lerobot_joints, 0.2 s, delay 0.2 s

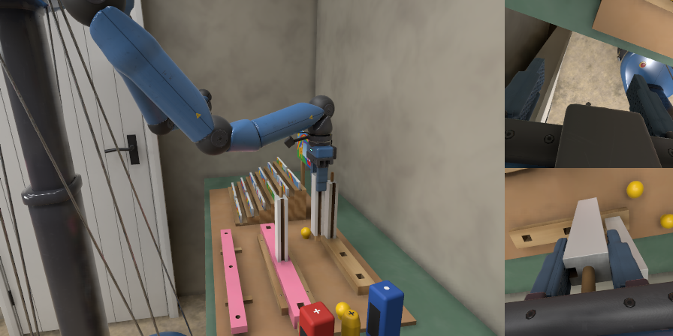R joints -8 31 73 0 -104 17, 609 -140 247, 0 0 -100, 16 99 0, 40. L joints 49 20 89 0 -109 -49, 390 570 243, 0 0 -100, 0 -100 0, 94. Torso joints 841. Base. Camera 163 -951 581, 27 92 -29, 95 -30 -3
{"right_j1.pos": -8.2, "right_j2.pos": 30.6, "right_j3.pos": 72.9, "right_j4.pos": 0.0, "right_j5.pos": -103.6, "right_j6.pos": 17.2, "right_grip.pos": 42, "left_j1.pos": 48.9, "left_j2.pos": 20.0, "left_j3.pos": 89.2, "left_j4.pos": 0.0, "left_j5.pos": -109.2, "left_j6.pos": -48.9, "left_grip.pos": 100, "t1.pos": 841.2, "forward.pos": 0.0, "left.pos": 0.0, "turn_left.pos": 0.0}

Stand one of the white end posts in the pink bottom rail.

{"right_j1.pos": -20.7, "right_j2.pos": 23.6, "right_j3.pos": 84.7, "right_j4.pos": 0.3, "right_j5.pos": -108.6, "right_j6.pos": 29.8, "right_grip.pos": 32, "left_j1.pos": 48.9, "left_j2.pos": 20.0, "left_j3.pos": 89.2, "left_j4.pos": 0.0, "left_j5.pos": -109.2, "left_j6.pos": -48.9, "left_grip.pos": 100, "t1.pos": 841.3, "forward.pos": 0.0, "left.pos": 0.0, "turn_left.pos": 0.0}
